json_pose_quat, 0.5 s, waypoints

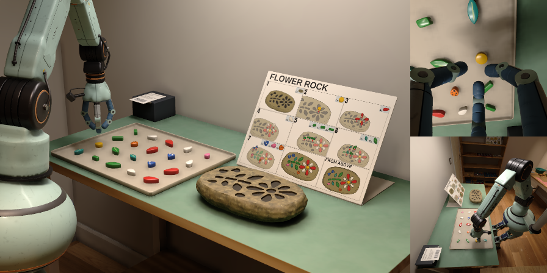R 394 241 76, 0 -1 -100, 65 76 -1, 26, tips 0 -26 145, 16 9 145, -16 9 145. Base. Camera -817 -1281 753, 70 62 -35, 66 -75 0
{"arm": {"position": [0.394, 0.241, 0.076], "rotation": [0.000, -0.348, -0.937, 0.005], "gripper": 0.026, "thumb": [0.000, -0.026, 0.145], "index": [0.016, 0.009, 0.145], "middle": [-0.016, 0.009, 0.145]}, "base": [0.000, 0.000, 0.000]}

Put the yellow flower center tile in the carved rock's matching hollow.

{"arm": {"position": [0.394, 0.246, 0.054], "rotation": [0.002, -0.369, -0.930, -0.001], "gripper": 0.031, "thumb": [0.000, -0.024, 0.147], "index": [0.021, 0.012, 0.147], "middle": [-0.021, 0.012, 0.147]}}
